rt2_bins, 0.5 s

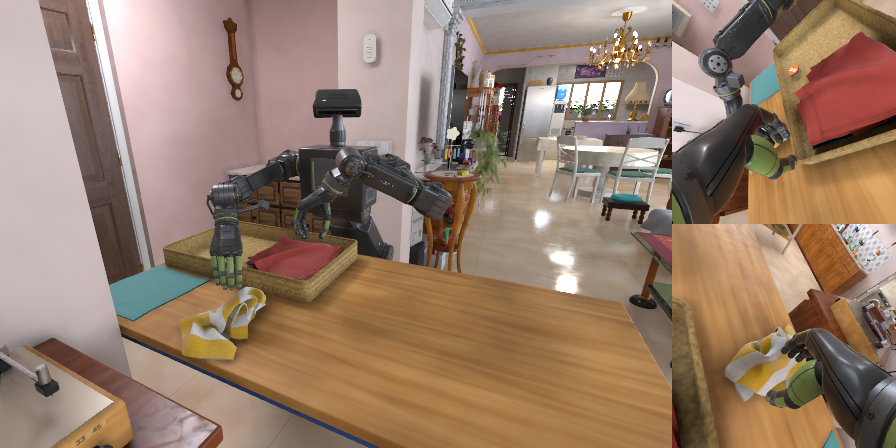R 657 13 898, 2 -2 -100, 74 68 0, 64, tips 15 7 124, 21 87 126, 4 87 125, -12 87 122, -28 89 109. L 496 158 989, 8 2 -100, -18 98 1, 28, tips 15 -25 124, 21 -69 125, 4 -68 126, -13 -69 122, -27 -71 109. Base. Camera 1241 603 1295, -85 -43 -31, -45 89 -1

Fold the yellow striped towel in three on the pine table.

0 134 135 130 132 132 101 83 128 128 128 128 128 128 128 128 128 128 128 128 128 128 128 128 128 128 128 128 128 180 128 128 128 128 128 128 128 128 128 128 128 128 128 128 128 128 128 128
